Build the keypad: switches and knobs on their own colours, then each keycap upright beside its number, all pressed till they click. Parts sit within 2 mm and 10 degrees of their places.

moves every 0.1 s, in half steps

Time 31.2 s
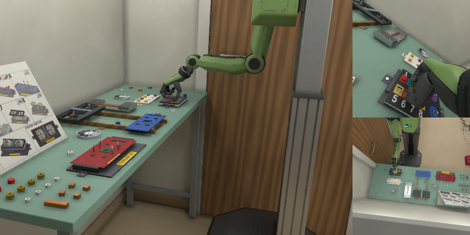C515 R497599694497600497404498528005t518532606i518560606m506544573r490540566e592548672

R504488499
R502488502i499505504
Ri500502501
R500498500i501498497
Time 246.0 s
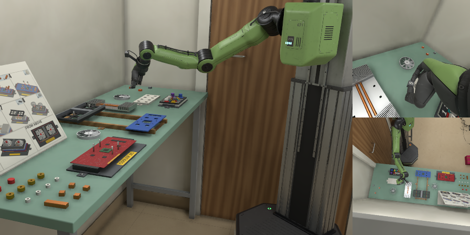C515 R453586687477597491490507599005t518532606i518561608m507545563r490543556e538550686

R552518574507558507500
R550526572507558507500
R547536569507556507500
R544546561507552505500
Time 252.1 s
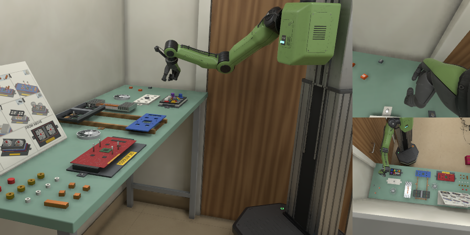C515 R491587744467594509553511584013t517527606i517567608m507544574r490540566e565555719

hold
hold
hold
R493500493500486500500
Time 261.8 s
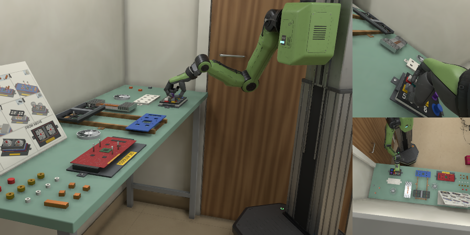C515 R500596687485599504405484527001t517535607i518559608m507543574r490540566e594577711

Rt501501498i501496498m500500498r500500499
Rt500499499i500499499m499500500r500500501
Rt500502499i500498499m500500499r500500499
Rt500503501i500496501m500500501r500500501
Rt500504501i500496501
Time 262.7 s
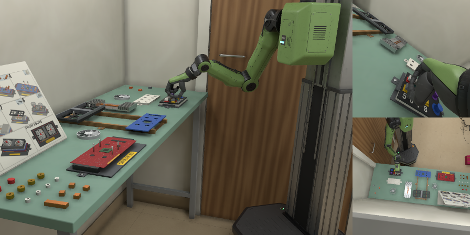C515 R500596687485599504405484527000t518539607i520552608m507543574r490540566e594577711

R502504500t500501499i500498499
R502516500498500500500t500502498i500496498m500500498r500500498
R500536500494500501500m500500497r500500497
R500538500494500501500t501503499i501496498m500500497r500500497
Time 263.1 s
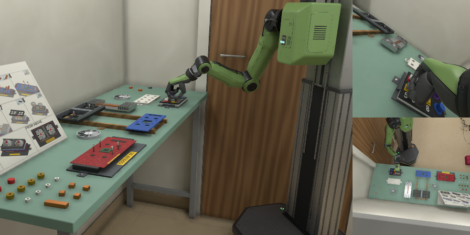C515 R500598686483599501405483528000t517540604i519551607m507543572r490540565e595577711

Rt502505499i501495498m500500497r500500497
R499520504501500496500i501493498m500500497r500500497
R499500504505500493500t502504500m500500497r500500497
R499486504505502495500t502503500i500495499r500500499
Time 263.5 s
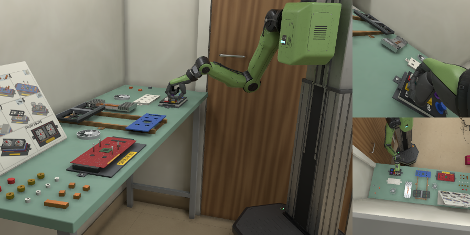C515 R501598686484599502405484527000t516541604i520551607m507543568r490540561e595577710

R499480504504500497500t501497501i499504500m500500502r500500502
R500468502504500501500t501490502i499513500r500500505
R500456502504502501500t500487502i498515500r500500505
R498454502t500490502m500500502
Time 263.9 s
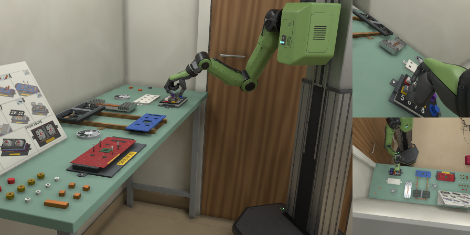C515 R501593687484599504405484527002t517535606i518559607m507543570r490540564e592576711

R500460500502502502500t500495500m500500504
R500472500
R502488502
R500498500500500500500
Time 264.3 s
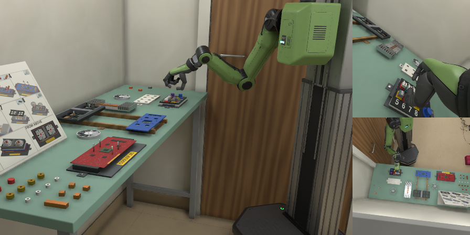C515 R501585687483598506406482529013t517527607i517567607m507543574r490540566e589575711

R500500500
hold
R494498489496500501500t500499500i500501500
R485494470490500500500
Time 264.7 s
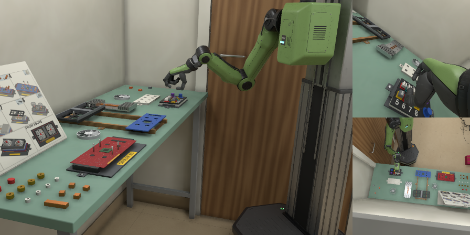C515 R500585686483598505406483529013t517527606i517567607m507543574r490540566e589575710

R469492443483500497500
R454494415475502494500
R445498398470500493500
R442500393472498491500
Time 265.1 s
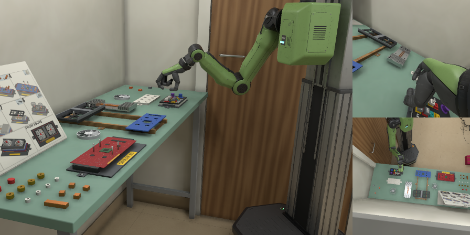C515 R491584669487598488406491532014t517526606i517568607m507543574r490540566e579577692

R450500403478496490500
R462502424484496493500
R475504452489498496500
R490502479
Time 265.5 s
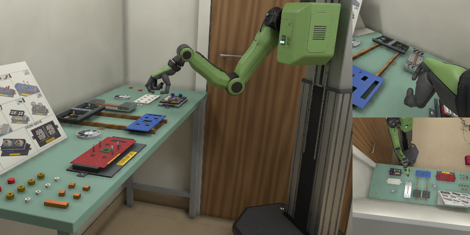C515 R483584653493597476405501530014t517526606i517568607m507543574r490540566e570574677

hold
hold
hold
B500500499
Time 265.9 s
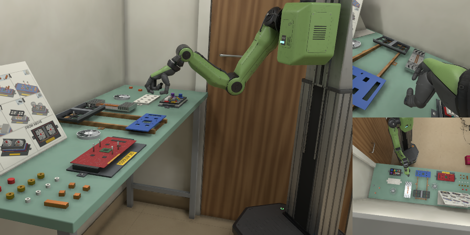C515 R482584651493597475405501530014t517526606i517568607m507543574r490540566e570574677

B500500493
B500500480
R500500502 B500500465
B500500452
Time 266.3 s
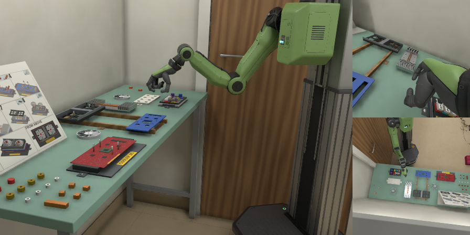C515 R483584663491597475407501537014t517526606i517568607m507543574r490540566e572574681

R500500502 B500500443
B500500435
B500500430
R502500502 B500500427
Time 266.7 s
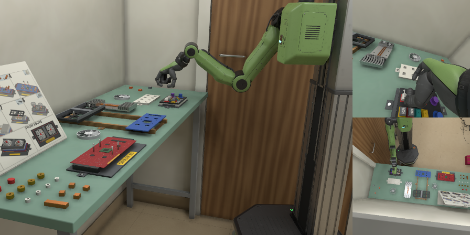C515 R491584695487597478417501555014t517526606i517568607m507543574r490540566e582574694

B500500428
B500500432
B500500438
B500500447
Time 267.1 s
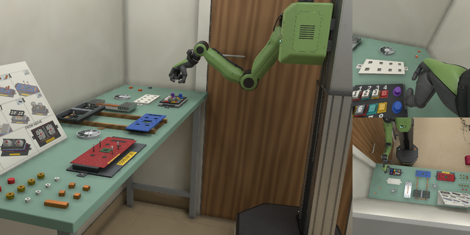C515 R506584725482597481429501571014t517526606i517568607m507543574r490540566e594574706

B500500457
R498498498 B500500470
B500500484
R498500498 B503500496
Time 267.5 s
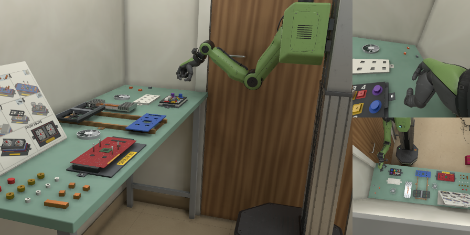C515 R513584735481596482435501576014t517526606i517568607m507543574r490540566e601574710

B513500501
B527500501
B541500501
B551500501
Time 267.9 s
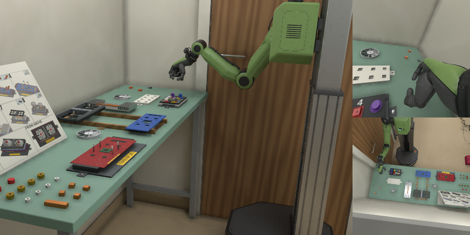C515 R500584738481596482435501576014t517526606i517568607m507543574r490540566e591574713

B557500501
B560500500
B559500500
B555500500
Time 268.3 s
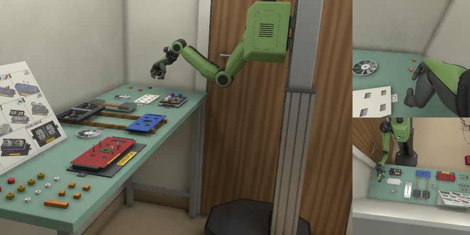C515 R477584745481597482435501576014t517526606i517568607m507543574r490540566e566574720

B546500500
B535500500
B522500500
hold
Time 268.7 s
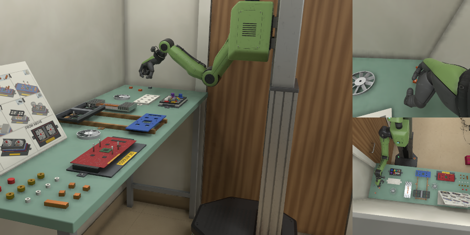C515 R461585749481597482435502576014t517526606i517568607m507543574r490540566e550574724

B500500498
B499500496
hold
hold
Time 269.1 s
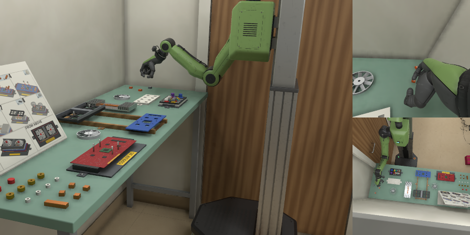C515 R462584750481597482435501576014t517526606i517568607m507543574r490540566e550574725

hold
hold
hold
hold
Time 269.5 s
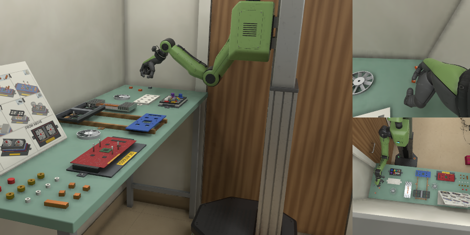C515 R462584750481597482435501576014t517526606i517568607m507543574r490540566e550574725

hold
R481504507503492495500
R458508518508484488500
R436510530511476482500
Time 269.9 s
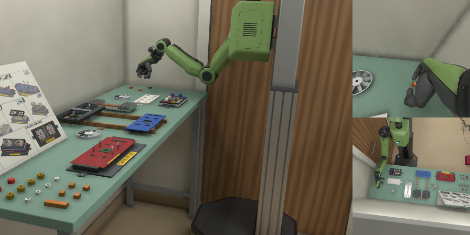C515 R456586753488598485429503571014t517526606i517568607m507543574r490540566e546571725

R424512540517468479500
R426510562521466482500
R438506584526468485500
R456504603529472491500
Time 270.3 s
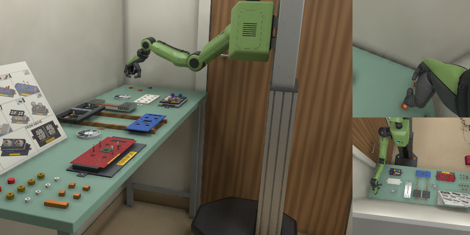C515 R442588768504600500415504552014t517526606i517568607m507543574r490540566e530556731

R471504611530478495500
R486506592524484498500
R493504564518488501500
R500504533
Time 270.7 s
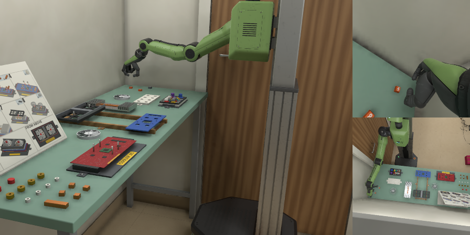C515 R439589786505599516409498542014t517526606i517568607m507543574r490540566e525545738

R502500512504498501500
hold
R500500502
hold
hold
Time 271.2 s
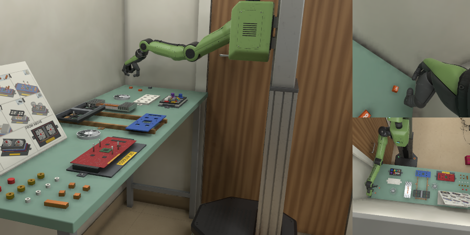C515 R439589786505599517409497542014t517526606i517568607m507543574r490540566e526545739

hold
R500510500e500510500
R500526500e500526500
R500540500e500538500
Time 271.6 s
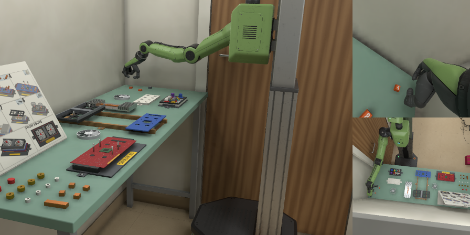C515 R439592786505599517409497542014t517526606i517568607m507543574r490540566e526547739

R500546500e500542500
R500544500e500542500
R500530498e500538500
R500514498e500522500
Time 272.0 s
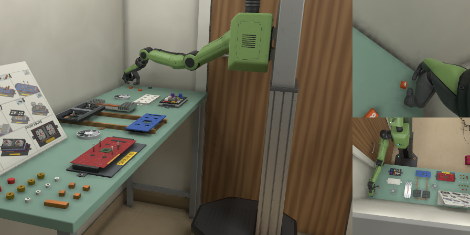C515 R439601786505599517409497542014t517526606i517568607m507543574r490540566e526556739

hold
hold
hold
hold
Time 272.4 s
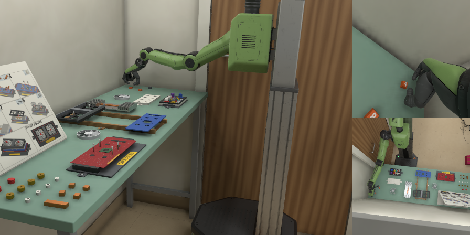C515 R439601786505599517409497542014t517526606i517568607m507543574r490540566e526557739

R496506491498500500500
R493512483498498500500
R495520485
R499522492
